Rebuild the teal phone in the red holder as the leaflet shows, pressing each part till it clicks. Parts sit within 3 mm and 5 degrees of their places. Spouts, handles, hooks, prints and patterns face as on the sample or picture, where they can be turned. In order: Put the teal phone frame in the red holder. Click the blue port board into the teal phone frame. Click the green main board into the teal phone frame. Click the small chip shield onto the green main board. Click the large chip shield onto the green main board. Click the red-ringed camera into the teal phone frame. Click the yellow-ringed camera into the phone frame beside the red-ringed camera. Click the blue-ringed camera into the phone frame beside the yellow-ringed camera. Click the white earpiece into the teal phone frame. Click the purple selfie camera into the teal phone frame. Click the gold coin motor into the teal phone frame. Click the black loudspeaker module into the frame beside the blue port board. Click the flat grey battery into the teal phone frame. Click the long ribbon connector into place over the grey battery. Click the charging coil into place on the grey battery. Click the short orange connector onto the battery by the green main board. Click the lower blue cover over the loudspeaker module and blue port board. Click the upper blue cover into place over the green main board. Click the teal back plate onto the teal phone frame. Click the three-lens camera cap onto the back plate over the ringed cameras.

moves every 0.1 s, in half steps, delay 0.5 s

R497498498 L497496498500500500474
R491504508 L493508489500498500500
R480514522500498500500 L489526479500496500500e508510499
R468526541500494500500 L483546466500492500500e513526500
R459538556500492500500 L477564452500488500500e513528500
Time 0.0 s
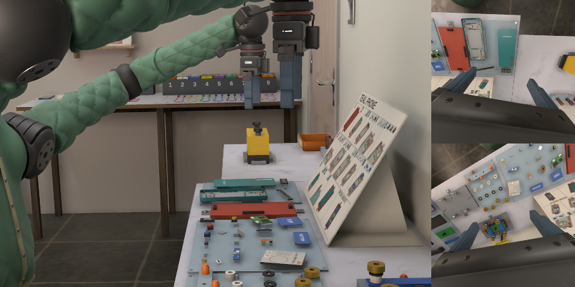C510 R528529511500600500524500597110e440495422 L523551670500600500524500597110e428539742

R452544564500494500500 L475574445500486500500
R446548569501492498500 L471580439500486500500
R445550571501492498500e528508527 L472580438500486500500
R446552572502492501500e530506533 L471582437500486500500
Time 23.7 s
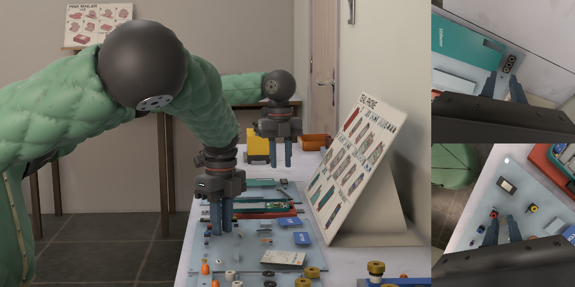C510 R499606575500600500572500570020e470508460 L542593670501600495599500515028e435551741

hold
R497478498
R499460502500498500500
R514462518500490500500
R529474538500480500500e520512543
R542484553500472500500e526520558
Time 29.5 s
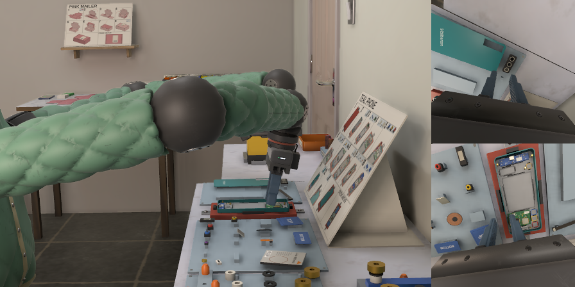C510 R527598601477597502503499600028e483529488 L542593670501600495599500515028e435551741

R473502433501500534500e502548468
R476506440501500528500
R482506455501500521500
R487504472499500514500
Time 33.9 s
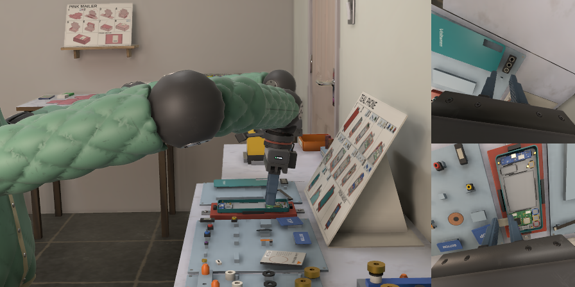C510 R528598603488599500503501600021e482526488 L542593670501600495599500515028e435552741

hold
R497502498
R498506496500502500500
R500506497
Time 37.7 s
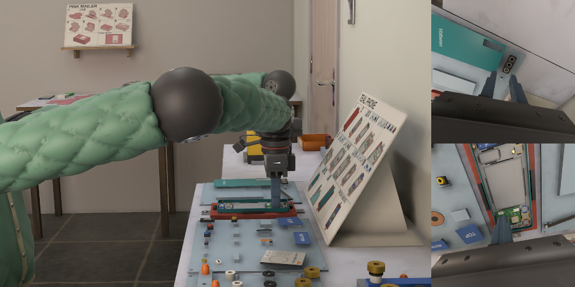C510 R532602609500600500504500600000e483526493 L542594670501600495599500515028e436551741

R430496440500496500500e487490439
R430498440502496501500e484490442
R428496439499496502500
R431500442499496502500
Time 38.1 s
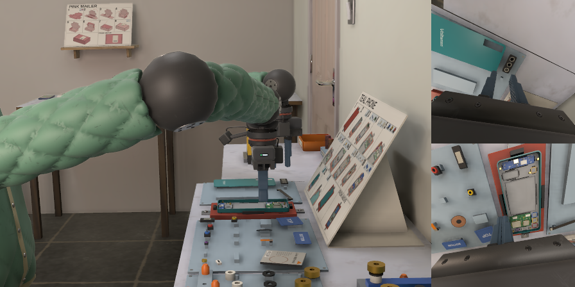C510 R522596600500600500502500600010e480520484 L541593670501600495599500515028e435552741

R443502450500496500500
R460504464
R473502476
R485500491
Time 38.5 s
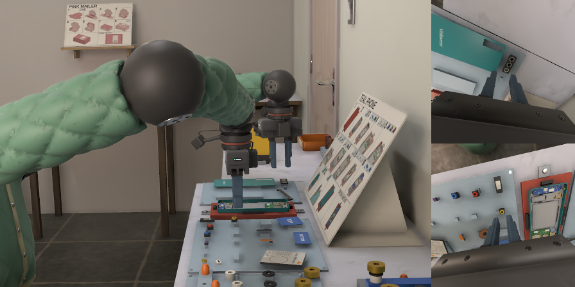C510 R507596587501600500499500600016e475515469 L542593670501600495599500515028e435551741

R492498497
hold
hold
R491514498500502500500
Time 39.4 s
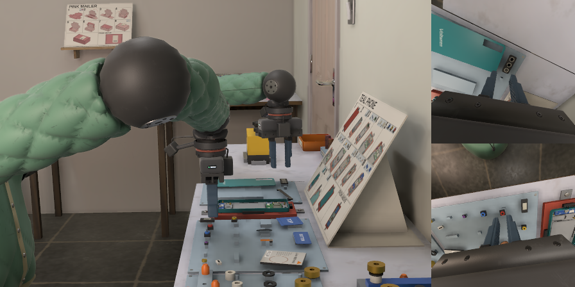C510 R495597577501600500497500600016e471513456 L542593670501600495599500515028e435552741

hold
R498498499500500500493
hold
hold
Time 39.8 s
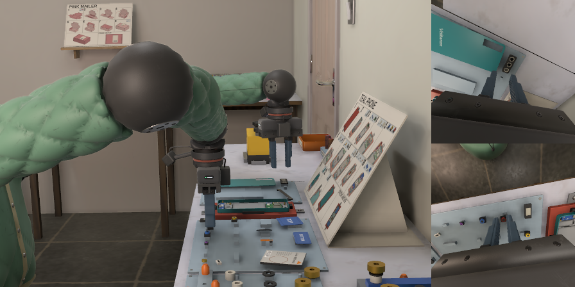C510 R493602577500600500499500600016e472515456 L542593670501600495599500515028e435552741

hold
hold
hold
R497490498
R500482503
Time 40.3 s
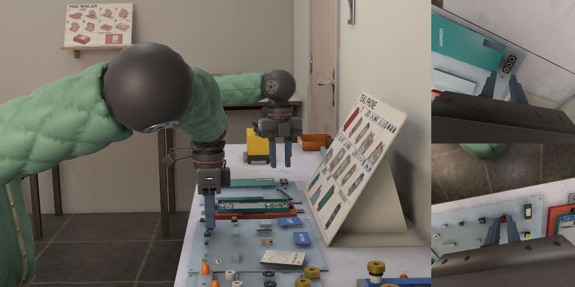C510 R493603577500600500500500600009e472515457 L542593670501600495599500515028e435552741

R518478519
R536476538
R551480555500502500500
R562486564e525512575
R567490567500502500500
R565492566501502498500
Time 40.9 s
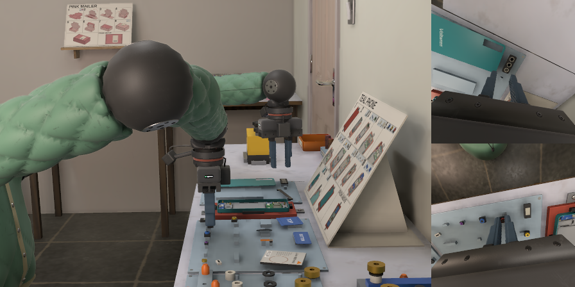C510 R493601577500600500500500600009e472514457 L542593670501600495599500515028e435552741

R567496567501502498500
R565496566501504498500
R564498568
R565498566e515528595
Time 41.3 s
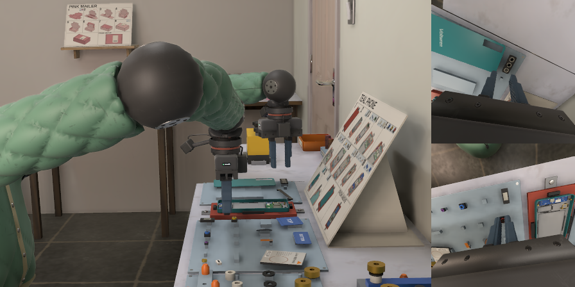C510 R504598588500600500500500600009e475515468 L542594671501600495599500515028e435552741

R560500562501502498500
R554502555
R539504538
R523504523500502497500
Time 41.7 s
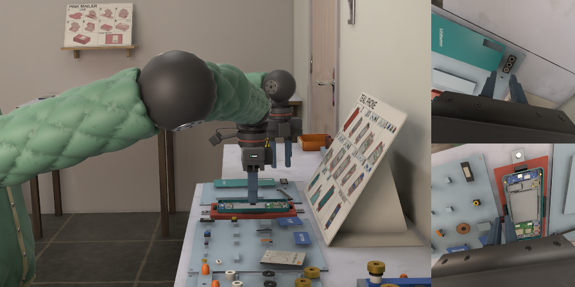C510 R520597603499600500503500600009e480520485 L542593670501600495599500515028e435551741

R510500510
hold
hold
hold
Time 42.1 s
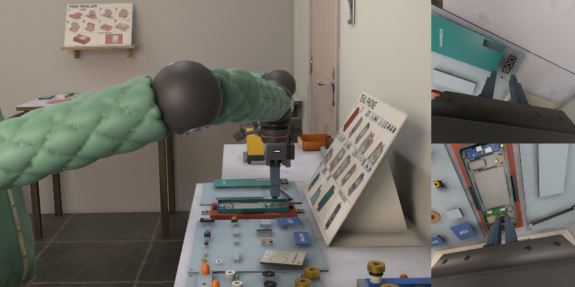C510 R533598617499600500504500600009e482524502 L542593671501600495599500515028e435551741

R497502498
R497508498
R498512499
R498512499
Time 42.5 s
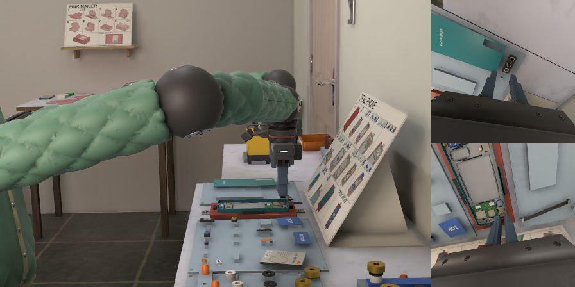C510 R537599620500600500505500600009e483526506 L542593670501600495599500515028e435551741

R497506498
R497500498500500500515
hold
hold
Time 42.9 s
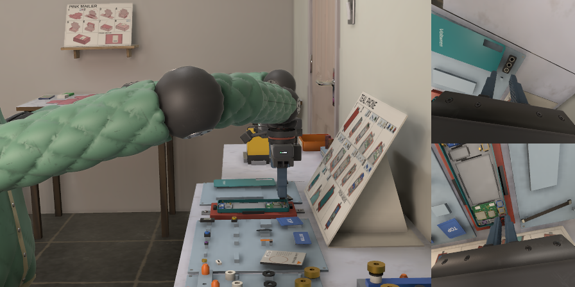C510 R537600620500600500505500600009e483526506 L542593670501600495599500515028e435551741

hold
hold
hold
R497492500
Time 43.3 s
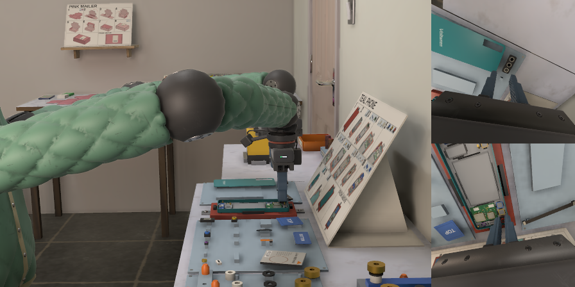C510 R537602620500600500505500600009e483527506 L542593670501600495599500515028e435551741

R497488500500500500476
hold
R497494498
hold
hold
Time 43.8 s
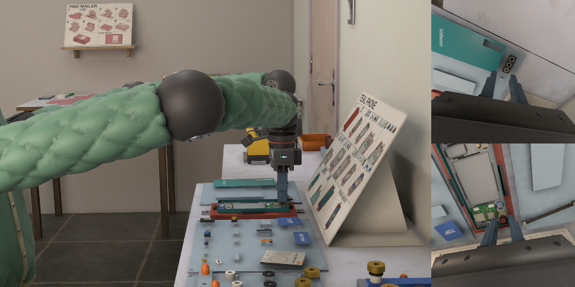C510 R537602620500600500505500600024e483528506 L542593670501600495599500515028e435551741

hold
hold
hold
R498502499
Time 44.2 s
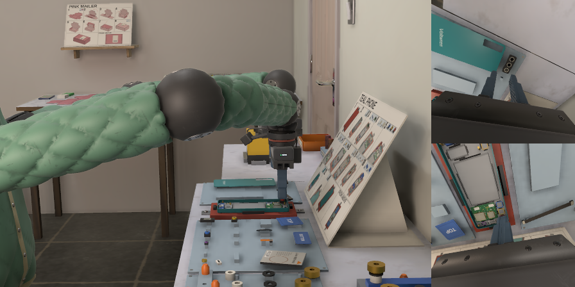C510 R537601620500600500505500600000e483527506 L542593670501600495599500515028e435551741

R498508499
R497514498
R497518498
R497520498
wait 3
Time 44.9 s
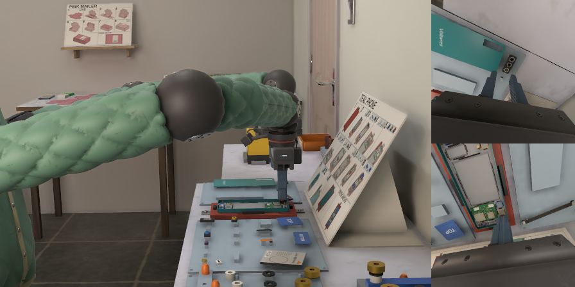C510 R537602620500600500505500600000e483528506 L542593670501600495599500515028e435551741

R497502498
R494486495500500500516
R477472477
R457462454e495474458
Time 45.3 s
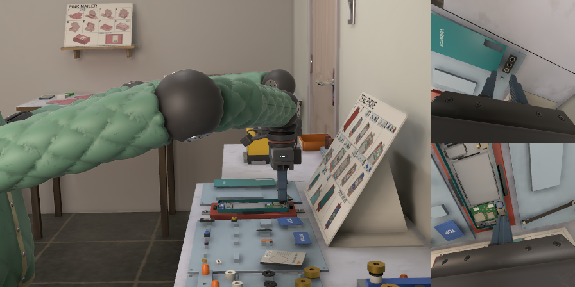C510 R537602620501600500505500600000e483528506 L541593670501600495599500515028e436551741

R442468435500502500500e494474437
R435480427e493480428
R432490424502502501500e491484424
R434498426
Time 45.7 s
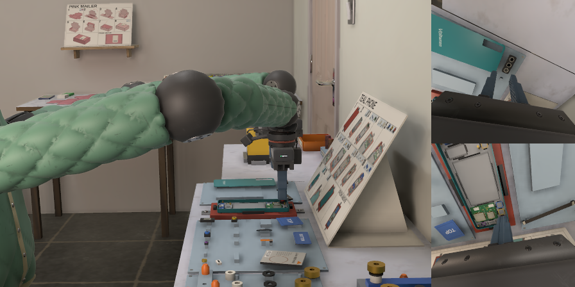C510 R537601620500600500505500600000e483528506 L542594671501600495599500515028e436552741

R436502430499502502500
R441502436499504502500
R456502453
R473502469
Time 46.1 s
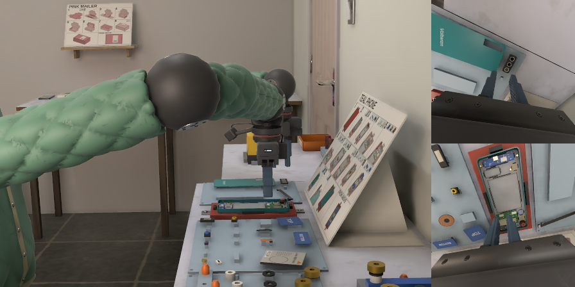C510 R525596607501600500505500600016e480519490 L541593670501600495599500515028e435551741

R487502485
hold
hold
R498496499
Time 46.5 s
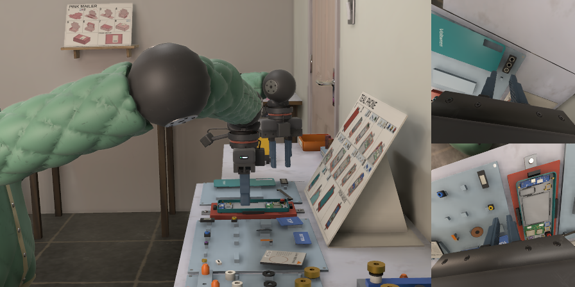C510 R511596593500600500507500600016e477516473 L542593670501600495599500515028e435552741

R497498498
R491514498500504500500
R486528499500506500500e507512513
R490524500e507512513
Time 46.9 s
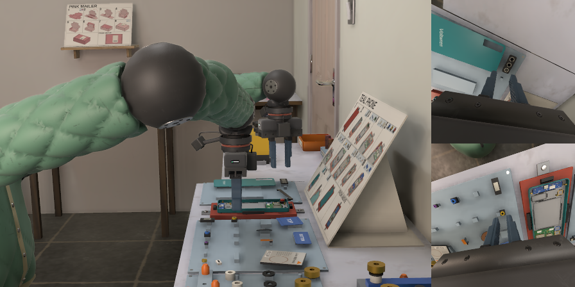C510 R508597589500600500508500600016e476516469 L542593670501600495599500515028e435552741

R494512501
hold
R497500498
R497498498500500500493
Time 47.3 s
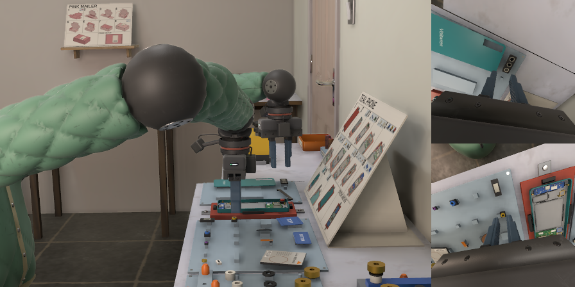C510 R507600589500600500510500600016e476516469 L542593670501600495599500515028e435551741

hold
hold
R498496499
hold
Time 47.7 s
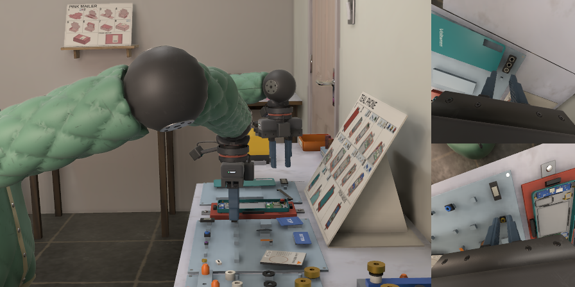C510 R506603589500600500510500599016e476517469 L542593670501600495599500515028e435552741

hold
R498490499
R500482503
R514474521
R532472543501498498500
R549476561501496498500
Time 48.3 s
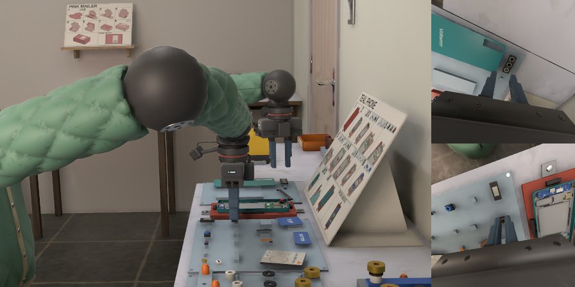C510 R506603589500600500510500599009e476517469 L542593670501600495599500515028e435552741

R556486569500496500500e521520587
R561492575500496500500
R559496574501496498500
R556500569501496498500
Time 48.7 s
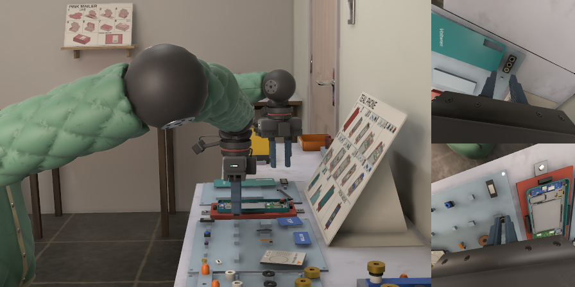C510 R509599592500600500510500599009e476516471 L541593670501600495599500515028e435552741

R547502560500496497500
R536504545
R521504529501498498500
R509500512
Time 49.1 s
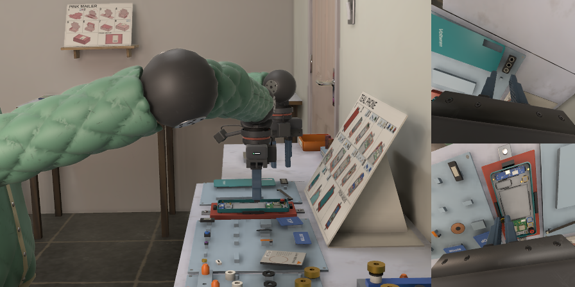C510 R522597608499600500507500600009e480519487 L542594671501600495599500515028e435551741

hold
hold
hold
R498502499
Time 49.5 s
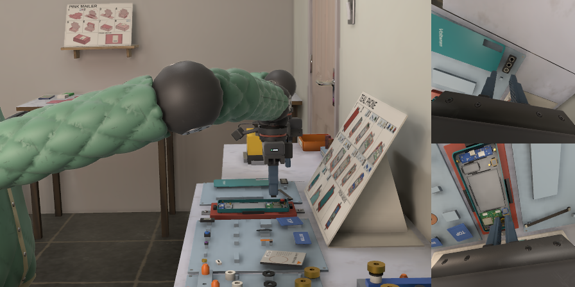C510 R532598619500600500505501600010e482524503 L542593670501600495599500515028e435551741

R498508499
R497508498
R497506498
R498508499
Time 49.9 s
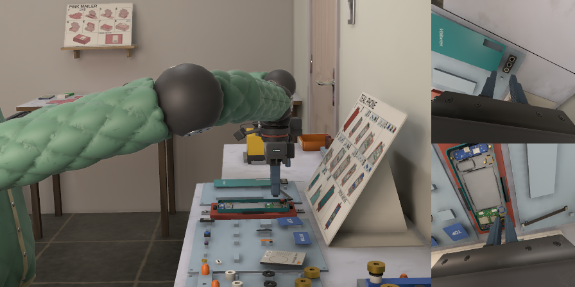C510 R533598620500600500504500600009e482525505 L542593670501600495599500515028e435551741

R498508499
R498504499
R497500498500500500515
hold
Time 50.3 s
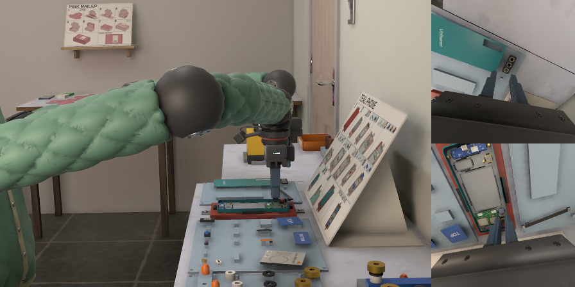C510 R533600620500600500504500600009e483526505 L542593671501600495599500515028e435551741

hold
hold
hold
hold
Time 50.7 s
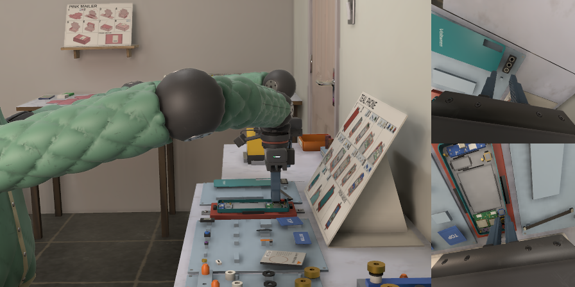C510 R533602620500600500504500600009e483527505 L542593670501600495599500515028e435551741

R498492499
R498488499500500500476
hold
R496494499
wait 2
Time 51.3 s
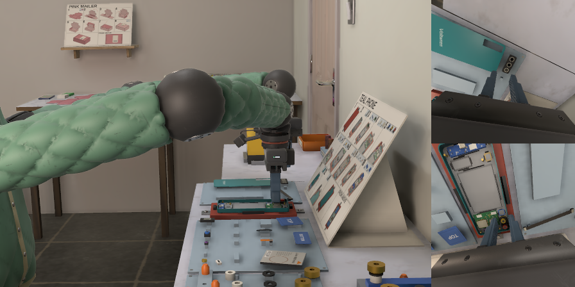C510 R533602620500600500504500600024e483527505 L542593670501600495599500515028e435551741

hold
R498502499
R498508499e502512517
R498514499
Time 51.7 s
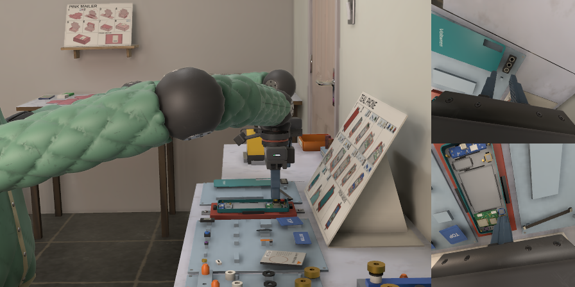C510 R533601620500600500504500600000e483527505 L542593670501600495599500515028e435551741

R497518498
R497520498
hold
hold
hold
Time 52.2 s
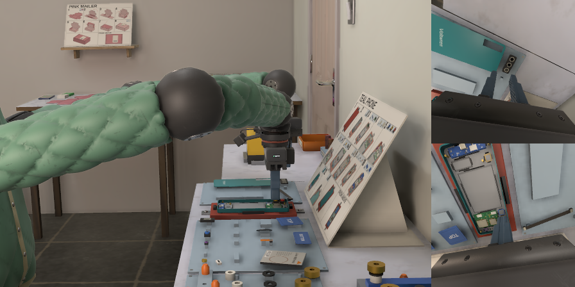C510 R533602620500600500504500600000e483526505 L542593670501600495599500515028e435551741

R497502498
R495486494500500500516
R480474474500500500500
R461466446
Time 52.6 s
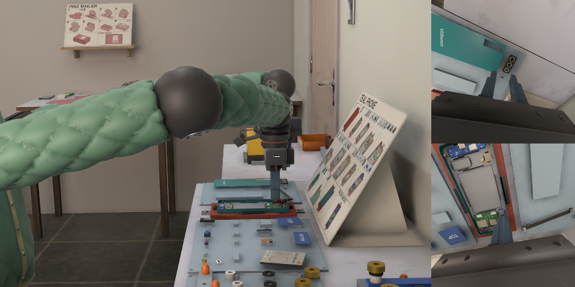C510 R533602620500600500504500600000e483526505 L541593670501600495599500515028e436551741

R445470427
R438480416e490480421
R438488414e487482422
R438494414e486488421
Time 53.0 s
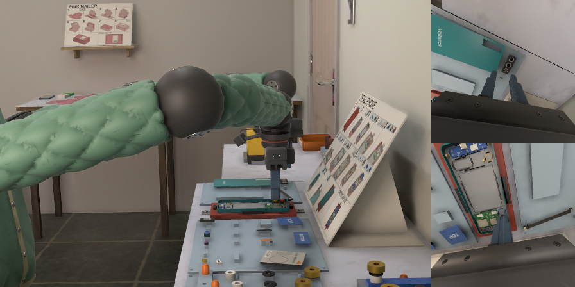C510 R532601620500600500504500600008e483526505 L542594671500600495599500515028e436551741

R440498415e486494421
R438496414e481494420
R436496412e479496420
R438500414e476498423
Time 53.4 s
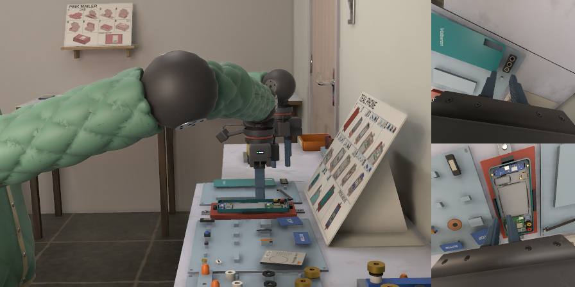C510 R521596603501600500504500600016e480519488 L541593670501600495599500515028e435551741

R442502419e475498428
R447502425
R460504444
R473504463
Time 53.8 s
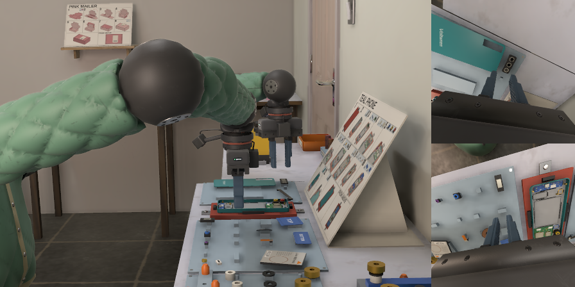C510 R507595585501600500504500600016e475514467 L542593670501600495599500515028e435551741

R487502485
hold
R498498499500498500500
hold
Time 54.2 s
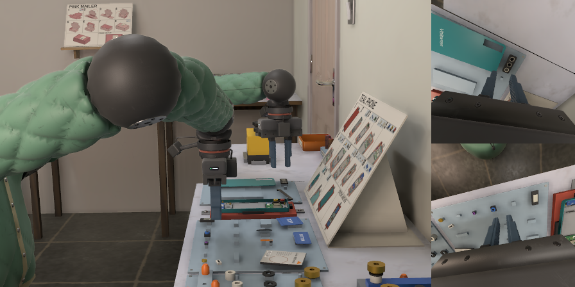C510 R495596568501600500504500600016e468512450 L542593670501600495599500515028e435552741

R497496498
R496500499
R491514498500502500500
R486528499
